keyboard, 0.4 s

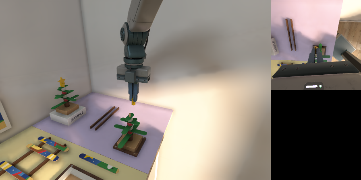R -6 244 483, -1 100 1, 95 1 -30, 5. Camera 392, 0 40 92, 100 -1 0

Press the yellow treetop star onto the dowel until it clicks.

> a24 r23 s58 e6 x5
